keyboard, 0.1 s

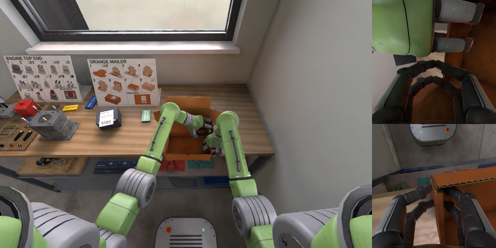R 127 682 351, -14 99 1, -99 -14 8, 3, tips 18 -8 142, 18 11 143, -18 14 144, -18 -5 142. L 126 607 430, 76 64 7, -64 77 1, 0, tips 18 7 142, 18 -3 142, -18 -6 141, -18 4 141. Base. Head 0 52. Camera 1565, 0 79 62, 100 0 0

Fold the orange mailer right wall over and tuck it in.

R> x3 L> f6 thumb 0 7 3 index 0 -9 5 middle 0 -9 5 ring 0 10 5
